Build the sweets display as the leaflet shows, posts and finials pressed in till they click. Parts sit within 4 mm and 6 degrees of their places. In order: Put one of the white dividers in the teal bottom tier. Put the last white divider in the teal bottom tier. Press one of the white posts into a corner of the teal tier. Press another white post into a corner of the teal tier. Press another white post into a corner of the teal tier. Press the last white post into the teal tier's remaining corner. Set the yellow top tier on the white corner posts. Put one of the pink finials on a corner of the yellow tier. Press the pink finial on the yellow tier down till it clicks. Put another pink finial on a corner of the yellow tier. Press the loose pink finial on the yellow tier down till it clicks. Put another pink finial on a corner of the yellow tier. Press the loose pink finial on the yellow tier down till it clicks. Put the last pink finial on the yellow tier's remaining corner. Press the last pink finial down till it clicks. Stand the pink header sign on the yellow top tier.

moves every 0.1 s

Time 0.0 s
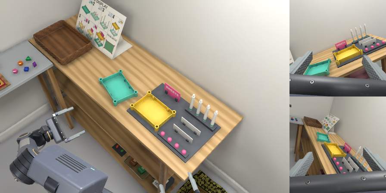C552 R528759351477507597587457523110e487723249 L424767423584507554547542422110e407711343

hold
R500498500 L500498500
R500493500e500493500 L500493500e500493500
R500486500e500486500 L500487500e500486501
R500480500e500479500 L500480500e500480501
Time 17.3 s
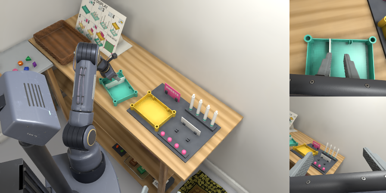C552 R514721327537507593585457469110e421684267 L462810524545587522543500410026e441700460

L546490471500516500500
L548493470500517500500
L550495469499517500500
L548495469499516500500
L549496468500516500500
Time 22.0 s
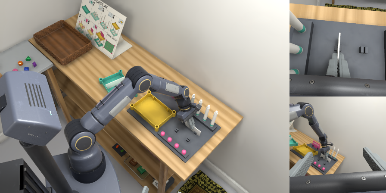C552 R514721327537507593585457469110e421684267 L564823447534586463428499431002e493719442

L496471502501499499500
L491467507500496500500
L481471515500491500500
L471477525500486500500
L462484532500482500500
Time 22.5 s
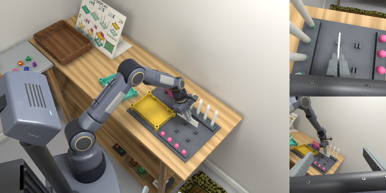C552 R514721327537507593585457469110e421684267 L559810451538586467434500425002e484707442

L456490536500481500500
L454494537500481500500
L454496537500482500500
L454497536500482500500
L452498537500482500500
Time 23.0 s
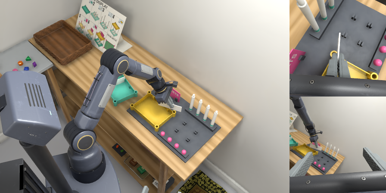C552 R514721327537507593585457469110e421684267 L537806470547586481463500407002e468697447

L452498535500483500500
L451498535500483501500
L451498534500482501500
L450499534500482500500
L449499533500482500500
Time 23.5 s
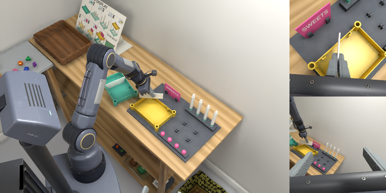C552 R514721327537507593585457469110e421684267 L510806490550587498497500400002e455693450

L449499533500482500500
L450500531500482500500
L448501532501481500500
L448502530501481500500
L450504528500481500500
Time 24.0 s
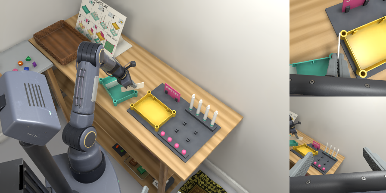C552 R514721327537507593585457469110e421684267 L483806507548586515530500405002e445693452

L456507524500483500500
L465510519500486501500
L476512513500490501500
L484514508500494500500
L491513504
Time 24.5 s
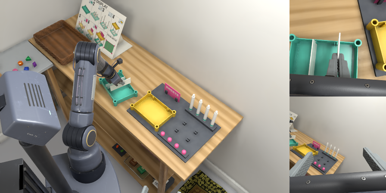C552 R514721327537507593585457469110e421684267 L467812516543587525550500413002e441697457

L496510501501499500500
L499505500
L500502499500500500500
L500500499
hold
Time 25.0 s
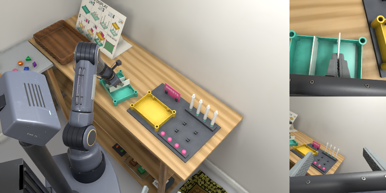C552 R514721327537507593585457469110e421684267 L466815516543586526551500414002e441699459

hold
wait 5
L500502499
L501506499
L501508499
L500507500
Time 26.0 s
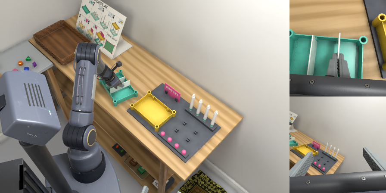C552 R514721327537507593585457469110e421684267 L466817516543587525551500414002e441700460

L500507500
L500507499
hold
hold
hold
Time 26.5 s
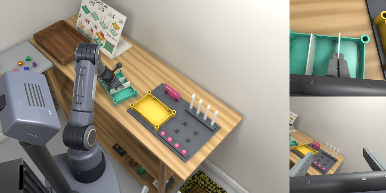C552 R514721327537507593585457469110e421684267 L466820516543586525551500414002e441702462

hold
hold
hold
L499504499
L499510499
L500512499
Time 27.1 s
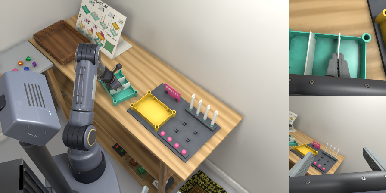C552 R514721327537507593585457469110e421684267 L466823516543587525551500414002e441703463

L501511499500500500524
L500506500
hold
hold
hold
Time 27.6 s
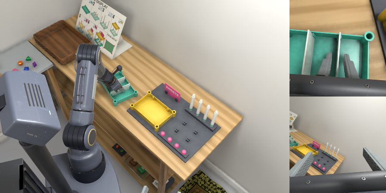C552 R514721327537507593585457469110e421684267 L466825517543587525551500414026e441706464

hold
L499497498
L496486497
L494474495
L496466494500501500500
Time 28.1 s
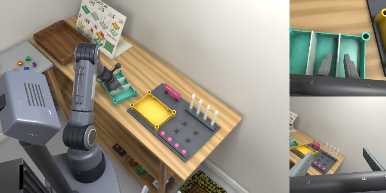C552 R514720327537507593585457469110e421684267 L464819515543587526551500414026e440702461

L503465491500503500508
L519467489500508500500
L535470486499513501500
L548473485499516501500
L552477485500516501500
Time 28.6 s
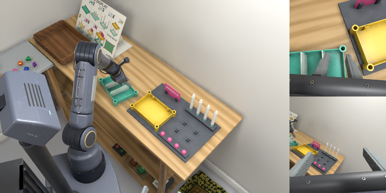C552 R514721327537507593585457469110e421684267 L479803509546587516534500406034e444692452

L555481484500516501500
L556481483500515501500
L555482483500515500500
L554483483500515500500
L555483482500515501500
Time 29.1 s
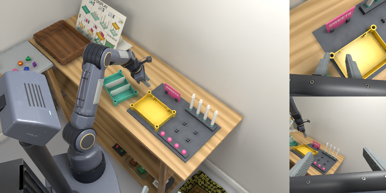C552 R514721327537507593585457469110e421684267 L508794501548588503507500400034e453690447

L555484481500514501500
L554484480500514500500
L552484480500514500500
L554484479500515500500
L553486479500515501500
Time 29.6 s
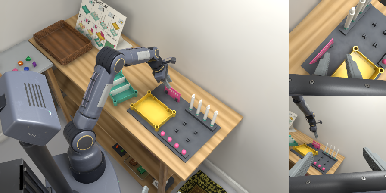C552 R514721327537507593585457469110e421684267 L536786491546589491481500402034e466694444

L553488478500515501500
L548491479500514500500
L540496481500513500500
L530502485500510500500
L522507489500507500500
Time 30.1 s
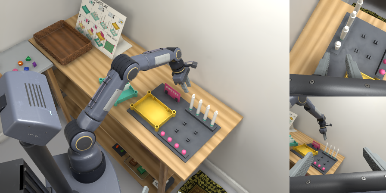C552 R514721327537507593585457469110e421684267 L558785482541589481460499408034e479703443

L514509493
L508509496500501499500
L504507497
L501504499
L499501500501500500500
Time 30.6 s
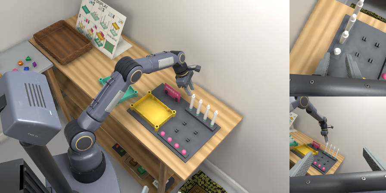C552 R514721327537507593585457469110e421684267 L561789480541589480458499409034e483707443

hold
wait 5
L498499500
hold
hold
hold
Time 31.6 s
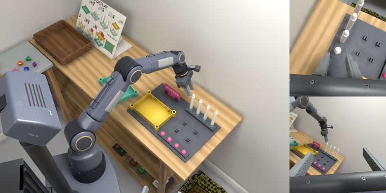C552 R514721327537507593585457469110e421684267 L561789481541589481458500409034e483707443

L504508497
L508517495
L511525494
L511526495
L509525495
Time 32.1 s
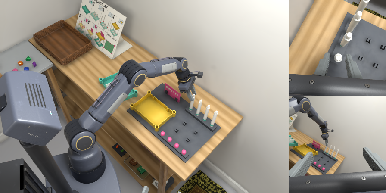C552 R514721327537507593585457469110e421684267 L565799479541589481458500409034e487712444

L507524495
L506520496
L505517497
L502510498
hold
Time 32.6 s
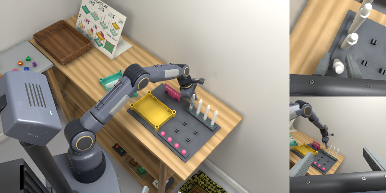C552 R514721327537507593585457469110e421684267 L568808477541589481458500409034e490719445

hold
L499499499500500500466
hold
hold
hold
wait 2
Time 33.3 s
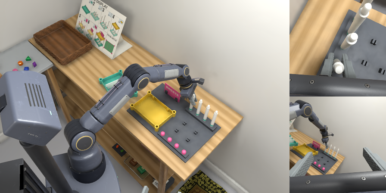C552 R514721327537507593585457469110e421684267 L568808477541589481458500409017e491719445

L499497500
L499487500
L499476500
L495469501
L488470504500498500500
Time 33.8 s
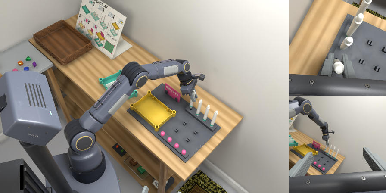C552 R514721327537507593585457469110e421684267 L567799478541589481458500409017e489715444

L474473510500494500500
L462479515500490500500
L453485520500488500500
L450490524499487500500
L449494528499487500500
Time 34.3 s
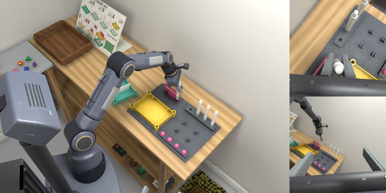C552 R514721327537507593585457469110e421684267 L546791487544589489476499403017e475700444

L452496530500488500500
L452496532500488500500
L452495533500488500500
L452496533500488501500
L451497533500488501500
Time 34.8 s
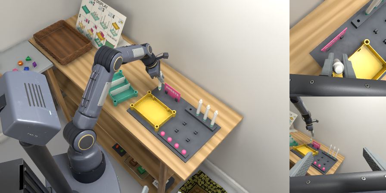C552 R514721327537507593585457469110e421684267 L524789503545589497495499400017e464695447

L451497531500488500500
L451497530501488500500
L450498530501487500500
L450498529500487500500
L450499528500488500500
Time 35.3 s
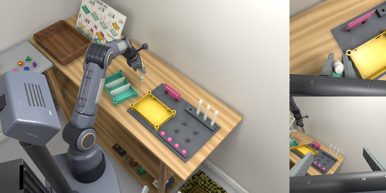C552 R514721327537507593585457469110e421684267 L496788520545589509520499402017e454694451

L449499527500488500500
L448500526500488500500
L447500525500488500500
L447501525500487500500
L449502523500487501500
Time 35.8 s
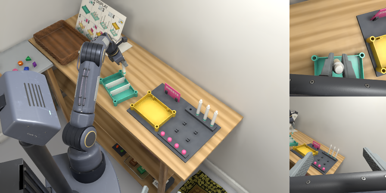C552 R514721327537507593585457469110e421684267 L470789534542589518541499409017e447696455

L451503523501487501500
L457504521501488500500
L468506517500490500500
L479507514500493500500
L491508511500496500500
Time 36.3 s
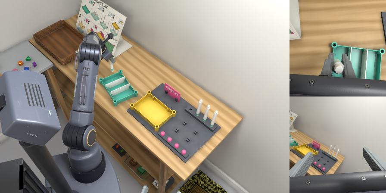C552 R514720327537507593585457469110e421684267 L452792543538589525556499417017e443701461

L498508509
L502507506500499500500
L504504503
hold
hold
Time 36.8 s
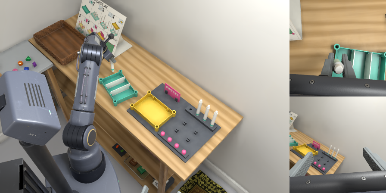C552 R514721327537507593585457469110e421684267 L453795546537589525557499418017e443705463

L500499499
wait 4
L501498498
hold
hold
hold
L508503506
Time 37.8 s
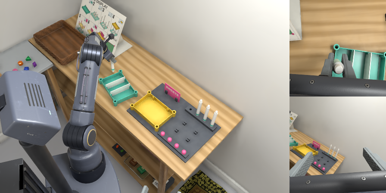C552 R514721327537507593585457469110e421684267 L454795546537589525557499418017e443705463

L517506512
L523509517
L521509516
L515510511
L508512505
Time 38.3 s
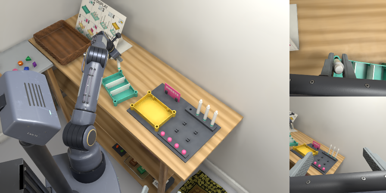C552 R514721327537507593585457469110e421684267 L463800553537589525557499418017e448713468

L503513501
L501513500
L500513499
L500513500
L501514500
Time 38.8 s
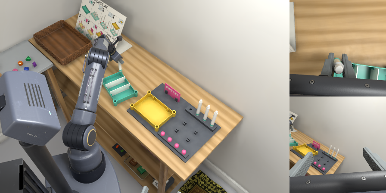C552 R514720326537507593585457469110e421684267 L464805554538589525557499418017e448717470

L501518501
L501519501
L501517500
L500511500
L499504499
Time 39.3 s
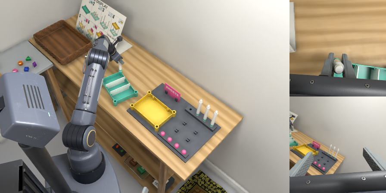C552 R514721326537507593585457469110e421684267 L464806554538589526557500418017e448718470

L499499499
L499494499
L499493498
L499494498
hold
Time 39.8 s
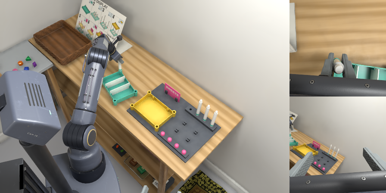C552 R514720327537507593585457469110e421684267 L464804554537589526557500418017e448716469

hold
hold
L500502498
L500506498500500500517
hold
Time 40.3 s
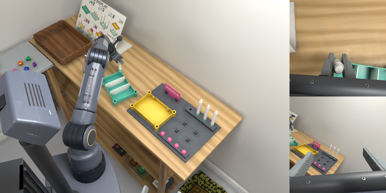C552 R514720327537507593585457469110e421684267 L464806554538589526557500418017e448717469

L499502498
hold
hold
hold
L499497498
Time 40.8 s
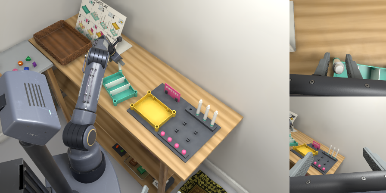C552 R514721327537507593585457469110e421684267 L464806554537589526557500418034e448717470

L491490493
L483482488
L477476482
L479475478
L489476472499504500500
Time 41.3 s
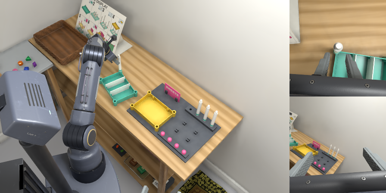C552 R514720327537507593585457469110e421684267 L456798547538589526557500418034e444707465

L504478468499507500500
L522481465500511500500
L537484465500513500500
L547488467500514500500
L552490470500513500500
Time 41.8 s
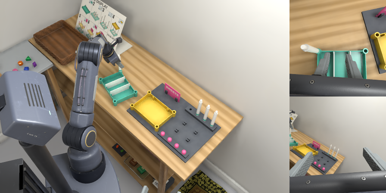C552 R514720327537507593585457469110e421684267 L468789531542589519541500409034e445695454

L554492471500513500500
L553493472499513500500
L553493472499512500500
L552493473500512500500
L552494472500512500500
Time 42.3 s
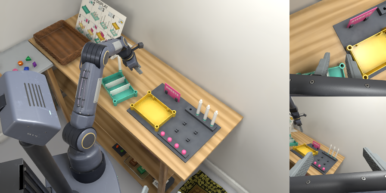C552 R514721327537507593585457469110e421684267 L496786517544589508519499402034e452691449

L552494471500513500500
L553494470500513499500
L552493470500512499500
L552494469500512500500
L550494469500512500500
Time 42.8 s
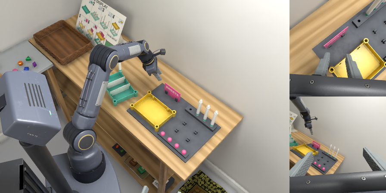C552 R514721327537507593585457469110e421684267 L523783502545589498497499400034e461692445

L550495468500513500500
L550495468500513499500
L550496467500513500500
L549496467500512500500
L549498465500513500500
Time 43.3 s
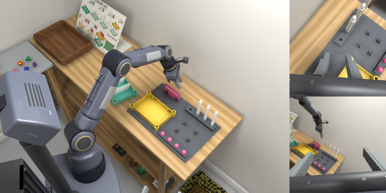C552 R514721327537507593585457469110e421684267 L549781485543589488475499403034e473697442

L546500468500513499500
L538504473500511499500
L530507478500508499500
L520511484500505500500
L513513490
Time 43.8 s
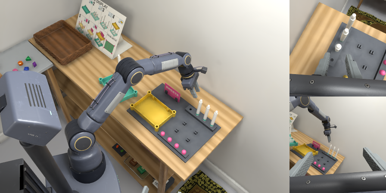C552 R514721327537507593585457469110e421684267 L567784473541589481459499409034e485705439

L507511495500501499500
L504508497
hold
hold
hold
hold
